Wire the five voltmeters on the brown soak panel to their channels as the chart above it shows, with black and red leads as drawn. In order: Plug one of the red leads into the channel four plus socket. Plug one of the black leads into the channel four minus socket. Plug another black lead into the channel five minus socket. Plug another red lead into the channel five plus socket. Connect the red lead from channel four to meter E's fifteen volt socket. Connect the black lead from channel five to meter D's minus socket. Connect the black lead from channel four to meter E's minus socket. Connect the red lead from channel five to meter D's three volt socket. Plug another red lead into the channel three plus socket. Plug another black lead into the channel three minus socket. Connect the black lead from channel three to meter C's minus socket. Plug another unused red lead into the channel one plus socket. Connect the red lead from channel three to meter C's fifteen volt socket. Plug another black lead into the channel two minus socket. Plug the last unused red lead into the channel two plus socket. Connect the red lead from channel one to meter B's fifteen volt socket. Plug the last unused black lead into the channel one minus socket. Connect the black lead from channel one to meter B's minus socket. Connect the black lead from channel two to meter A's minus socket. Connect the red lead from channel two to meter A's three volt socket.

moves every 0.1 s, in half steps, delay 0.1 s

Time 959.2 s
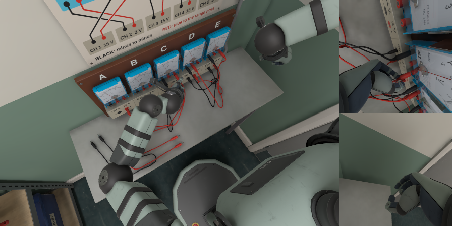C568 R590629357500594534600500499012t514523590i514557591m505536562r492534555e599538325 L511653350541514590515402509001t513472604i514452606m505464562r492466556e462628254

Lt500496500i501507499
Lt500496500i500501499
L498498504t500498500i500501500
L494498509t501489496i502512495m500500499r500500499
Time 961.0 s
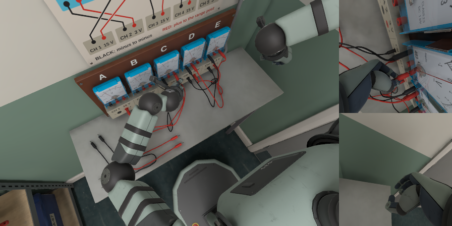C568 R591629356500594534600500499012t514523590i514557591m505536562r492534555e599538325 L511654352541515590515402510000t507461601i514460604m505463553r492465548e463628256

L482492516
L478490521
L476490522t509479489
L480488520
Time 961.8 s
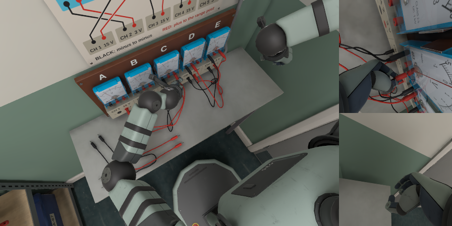C568 R591629356500594534600500499012t514523590i514557591m505536562r492534555e599539325 L510654353542515590515402510000t505459600i515460604m505462553r492464547e464627257

L478490514
L475488513
hold
L478486514
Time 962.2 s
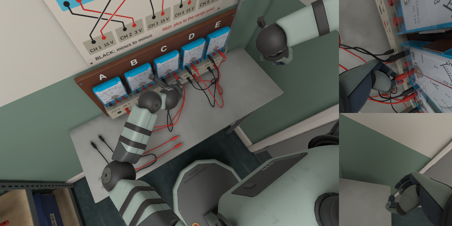C568 R591629356500594534600500499012t514523590i514557591m505536562r492534555e599539325 L510654353542515590515402510000t505458600i515460604m505462553r492464547e464627257

L479486516
L479486516
hold
hold
L489488505
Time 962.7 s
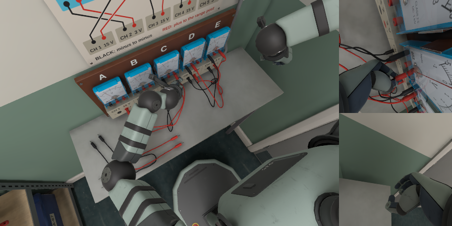C568 R591629356500594534600500499012t514523590i514557591m505536562r492534555e599539325 L510654353542516590515402510000t505458600i515460604m505462553r492464547e464627257

L495490496
L497490495
L495490496
L491490501
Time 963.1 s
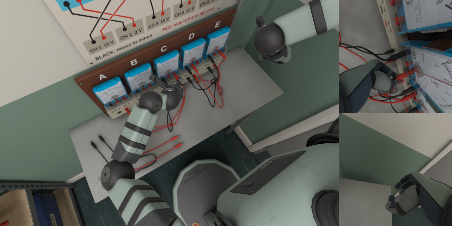C568 R590629357500594534600500499012t514523590i514557591m505536562r492534555e599538325 L511654353541515590514402510000t506458600i515460604m505462553r492464547e463627256

L486490509
L481488514
L478488521
L478486521
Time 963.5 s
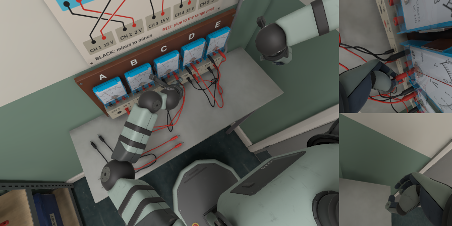C568 R591629356500594534600500499012t514523590i514557591m505536562r492534555e599538325 L511654353542515590515402510000t506458600i515460604m505462553r492464547e463627257

L480486520
L481488519
L481490519
L480490517
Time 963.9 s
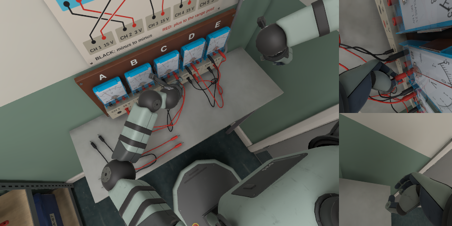C568 R591629356500594534600500499012t514523590i514557591m505536562r492534555e599539325 L511654354542516590515402510000t505458600i515460604m505462553r492464547e464626257

L477490517
L476488515
L476486515
L477484517
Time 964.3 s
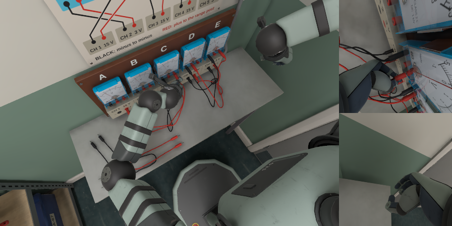C568 R591629356500594534600500499012t514523590i514557591m505536562r492534555e599539325 L511654354542515590515402510000t505458600i515460604m505462553r492464547e464626257

L479484516
L479484516
L479484516
hold
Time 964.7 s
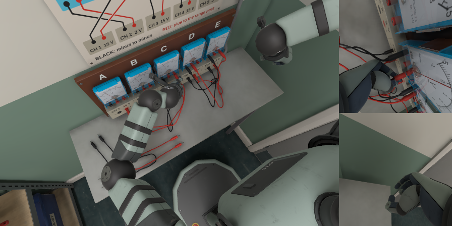C568 R591629356500594534600500499012t514523590i514557591m505536562r492534555e599539325 L511654354542516590515402510000t505458599i515460604m505462553r492464547e464626257

hold
L489490505e502504499
L497494495t510483491
L502496492t509491496i503516491m500500502r500501502
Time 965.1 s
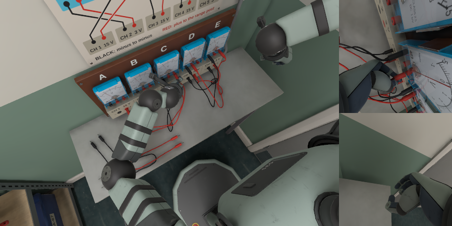C568 R591629356500594534600500499012t514523590i514557591m505536562r492534555e599539325 L511654354541515590515402510000t505458599i515461604m505462553r492464547e464627257

L504496488t506508502i500496499m500501506r500501504
Lt504519504i498482502m500500507r500502508
L501496487t504521504i497479502m500500506r500501507
L497496476t505518504i497482502m500500506r500501506
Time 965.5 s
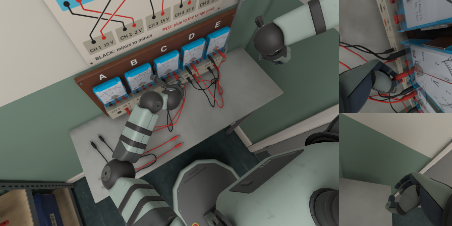C568 R590629357500594534600500499012t514523590i514557591m505536562r492534555e599538325 L511654353540514590515402509000t507464601i515457603m505463558r492465551e464628256

L494494464t503507501i499493500m500501503r500500504
L491494451i500499500r500500502
L490492447r500500499
L494494464
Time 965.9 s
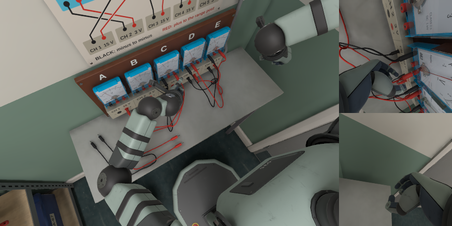C568 R590629357500594534600500499012t514523590i514557591m505536562r492534555e599538325 L510653346540514590515402509015t512480604i513441605m505464563r492466557e461628252

L499496484
hold
hold
hold
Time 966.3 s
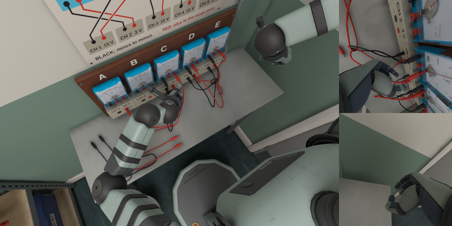C568 R590629356500594534600500499012t514523590i514557591m505536562r492534555e599538325 L509652342540514590515402509015t513480604i513441605m506464563r492466556e459628249

Lt500503501i500496501
Lt499512502i499486502
Lt500523501i500479501
Lt500525499i500475498
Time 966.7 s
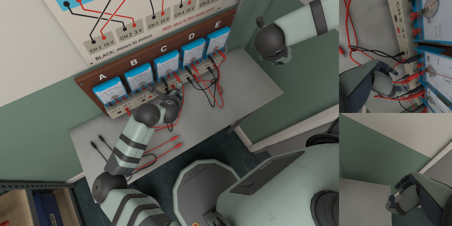C568 R590629356500594534600500499012t514523590i514557591m505536562r492534555e599538325 L509652342541514590515402509027t512487606i512432607m505464563r492466556e459628249

Lt501519497
hold
hold
hold
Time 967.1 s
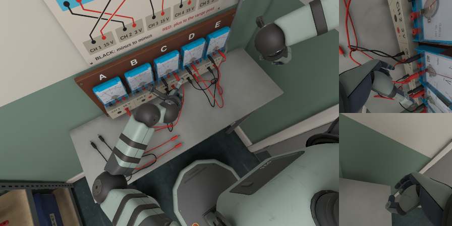C568 R590629357500594534600500499012t514523590i514557591m505536562r492534555e599538325 L509652342541514590515402509059t513510604i512412604m505464563r492466556e459628249

hold
R483504487500500504500e483494492
R460508478496500509500e468488483
R431514465490500518500e460480473
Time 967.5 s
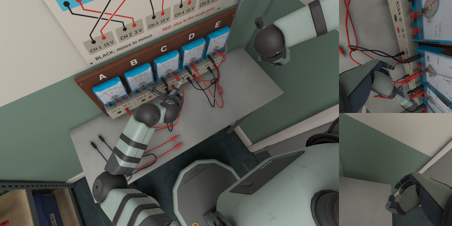C568 R588630355498594534600502499012t514523590i514557591m505536562r492534555e598538324 L510652342541514590515402509060t513510603i512412604m505464563r492466556e459628249

R410518455485500526500e460480471
R400520450481500531500e472492485
R400522450480502532500
R401522451477502531500
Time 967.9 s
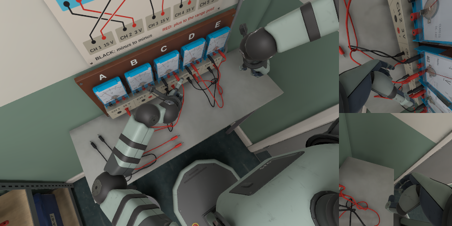C568 R568634346481595523598520497012t514523590i514557591m505536562r492534555e591534319 L509652342541514590515401509060t513510603i512412604m505464563r492466556e459628249

R402524453474500530500
R401524451473498529500
R404522452475498528500
R421516460478500521500
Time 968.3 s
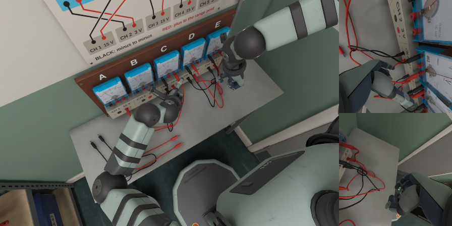C568 R547639336462592506592539492012t514523590i514557591m505536562r492534555e588539323 L509652342541514590515402509060t513510603i512412604m505464563r492466556e459628249

R442512472484500515500
R469506484
hold
hold
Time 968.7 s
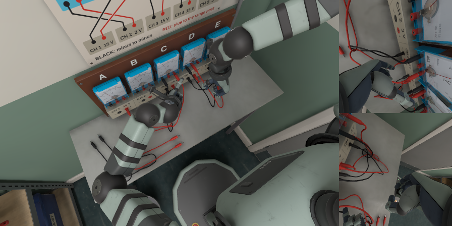C568 R536642331454589498588546488012t514523590i514557591m505536562r492534555e585543326 L509652342541514590515402509060t513510603i512412604m505464563r492466556e459628249

hold
hold
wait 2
R504500500
hold
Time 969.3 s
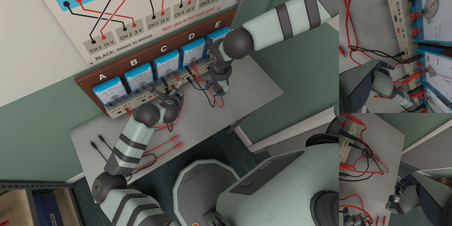C568 R536641331454589498588546488012t514523590i514557591m505536562r492534555e585543326 L509652342541514590515402509060t513510603i512412604m505464563r492466556e459628249

hold
hold
L499498498
hold
hold
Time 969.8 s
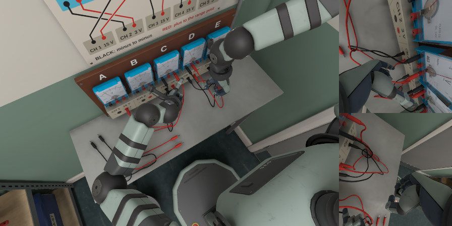C568 R536642331454589498588546488012t514523590i514557591m505536562r492534555e585543326 L509652342541514590515402509060t513510603i512412604m505464563r492466556e459628249

L500500500
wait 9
L501498497
hold
Lt500499500i500506501
Lt500495501i500510501
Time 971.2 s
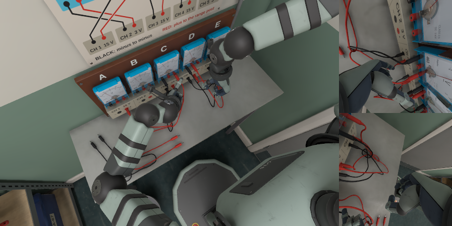C568 R536642331454589498588546488012t514523590i514557591m505536562r492534555e585543326 L509652342541514590515402509060t513510603i512412604m505464563r492466556e459628249

Lt500492501i500512501
Lt500490501i500511501
Lt499489500i500510500
Lt499489500i500511500
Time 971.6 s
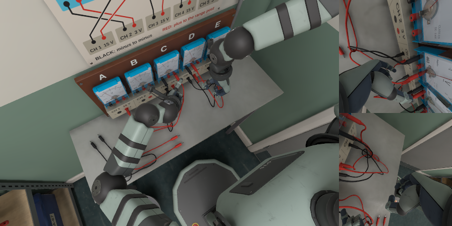C568 R536642331454589498588546488012t514523590i514557591m505536562r492534555e585543326 L509652342541514590515402509046t513503604i512425605m505464563r492466556e459628249

Lt500489500i500511500
Lt500489500i500511500
Lt500490500i500505500
Lt500491500i500505500
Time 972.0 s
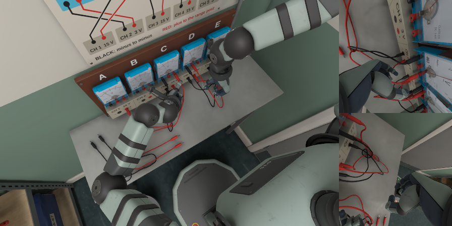C568 R536642331454589498588546488012t514523590i514557591m505536562r492534555e585543326 L509652342541514590515402509026t512489605i512438606m505464563r492466556e459628249

Lt501500500i500502500
Lt501494499i501511498m500500499r500500499
Lt500499500i500502500r500499500
Lt500496500r500500501
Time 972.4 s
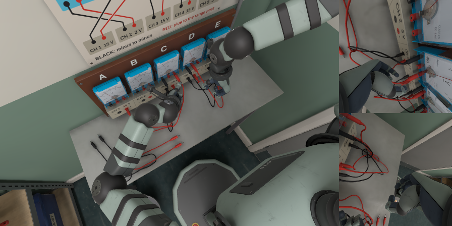C568 R536642331454589498588546488012t514523590i514557591m505536562r492534555e585543326 L509652342541514590515402509016t513483604i513444605m505464563r492466555e459628249

Lt500494499i500503499r500501500
Lt501485496i502514495m500500498r500500497
Lt500499500i500498500m500500501r500500499
Lr500500501
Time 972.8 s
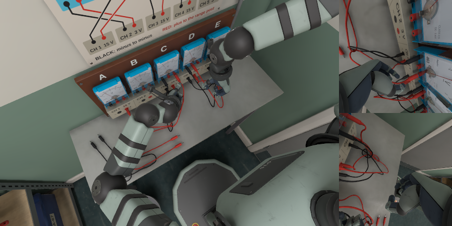C568 R536642331454589498588546488012t514523590i514557591m505536562r492534555e585543326 L509652342541514590515402509005t513475603i513451604m506464561r492467555e459628249

Lr500500502
hold
L503498501
L506500513
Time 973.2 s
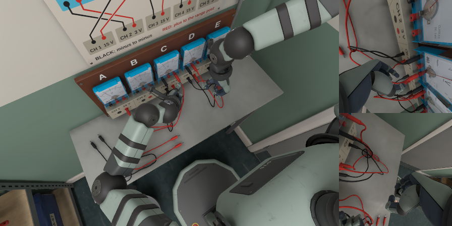C568 R536642331454589498588546488012t514523590i514557591m505536562r492534555e585543326 L509652342541514590515402509011t513477604i513444605m506464563r492466556e459628249

L510504527
L512506535e522506527
L511504533
L507502519
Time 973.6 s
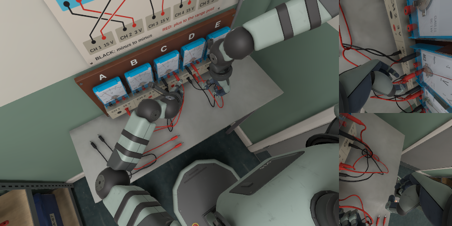C568 R536642331454589498588546488012t514523590i514557591m505536562r492534555e585543326 L510653347541514590515402509012t513478604i513444605m506464563r492466556e461629252

hold
hold
Lt500499500
Lt500495500i500504500
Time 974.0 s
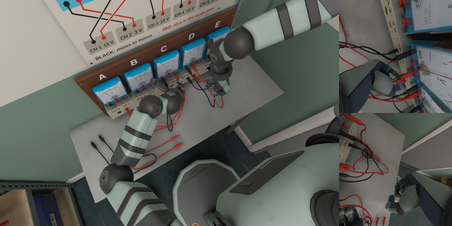C568 R536642331454589498588546488012t514523590i514557591m505536562r492534555e585543326 L511654350541514590515402509012t513478604i513444605m506464563r492466556e463629254

hold
Li500504500
Lt499496500i500504500
Li500504500
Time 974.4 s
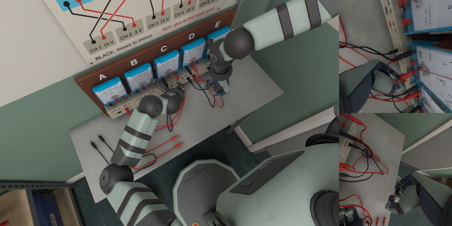C568 R536642331454589498588546488012t514523590i514557591m505536562r492534555e585543326 L511654350541514590515402509005t513474604i513448605m506464563r492466556e463629254

Lt500497500i501504500
Lt500496500i500504500
Lt500496500i500504500
Lt500496500i500504500
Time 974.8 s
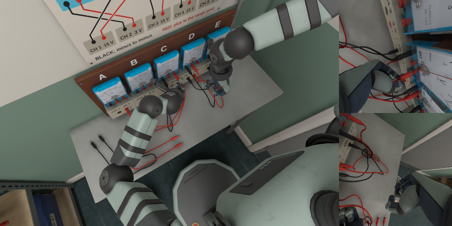C568 R536642331454589498588546488012t514523590i514557591m505536562r492534555e585543326 L511654350541514590515402509000t512470604i514452605m506464563r492466556e463629254

Lt500496500i501505500
Lt500496500i501505499
Lt500499499i500502499
Lt501487495i502514494m500500498r500500499
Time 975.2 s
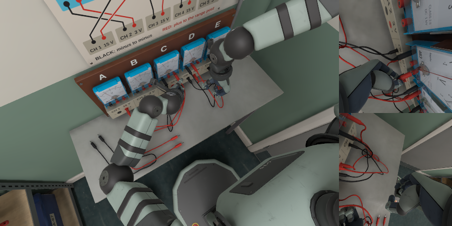C568 R536642331454589498588546488012t514523590i514557591m505536562r492534555e585543326 L511654350541514590515402509000t512467605i514455606m506464563r492466556e463629254

Lt503476489i505524488m500500497r500500497
Lt504470484i506529482
L500498500i506527483m500500497
L496498505m500500497r500500498
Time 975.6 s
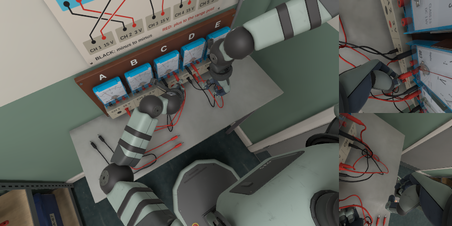C568 R536642331454589498588546488012t514523590i514557591m505536562r492534555e585543326 L512654350541514590515402509000t510462603i515460604m506464560r492466553e463629254

L492496510t507478487i505523485r500500498
L489496512m500500497r500500498
L487494513r500500498
L487494513m500500497r500500498
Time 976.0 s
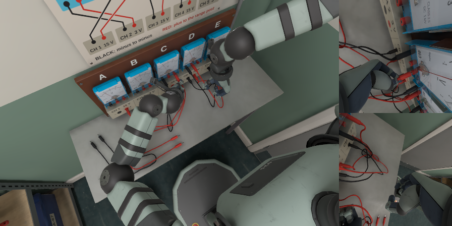C568 R536641331453589498588546488012t514523590i514557591m505536562r492534555e585543326 L511654350541515590515402509000t507458601i515462603m506463557r492466551e463628255

Lr500500498
Lt509480489m500500498r500499498
Lm500500498
hold
L492496510m500499498r500499499
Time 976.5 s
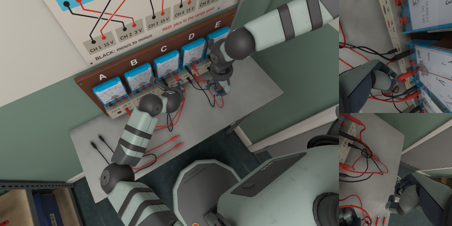C568 R537641331454589498588546488012t514523590i514557591m505536562r492534555e585543326 L511654351542515590515402509000t507457601i515462603m505463554r492465548e463628255

L495496510
L493496511r500499499
L491496513
L488494515
